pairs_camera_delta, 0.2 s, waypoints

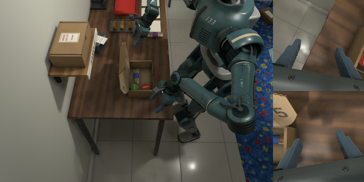R -10 -305 1301, -44 57 69, -23 -82 53, 68. L 90 65 1063, -44 57 69, -23 -82 53, 68. Base. Camera 1078, -2 -54 -84

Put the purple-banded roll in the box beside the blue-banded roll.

R: position x=+0 y=+0 z=+0 rotation rx=+0.1 ry=-0.1 rz=-0.1 | L: position x=+0 y=+0 z=+0 | base forward=+0 left=+9 turn_left=-1.2
